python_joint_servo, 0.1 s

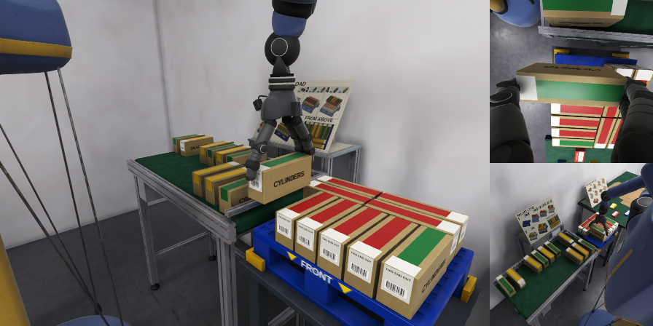R joints 82 110 -116 121 -58 -15 122, 265 -701 173, 0 0 -100, 90 -44 0, 152, tips 0 -97 173, 15 96 174, -15 96 174. Torso joints 926. Base. Camera -343 -879 372, 87 39 -30, 41 -91 -2
arm.servo_j([1.423, 1.920, -2.031, 2.112, -1.014, -0.260, 2.131])
arm.gripper.move(0.152)
arm.move_thumb(0.000, -0.097, 0.173)
arm.move_index(0.015, 0.096, 0.174)
arm.move_middle(-0.015, 0.096, 0.174)
torso.move(0.926)
base.move(0.000, 0.000, 0.000)

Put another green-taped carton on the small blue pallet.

arm.servo_j([1.421, 1.918, -2.041, 2.109, -1.000, -0.264, 2.124])
arm.move_thumb(0.000, -0.068, 0.182)
arm.move_index(0.015, 0.074, 0.182)
arm.move_middle(-0.015, 0.070, 0.183)
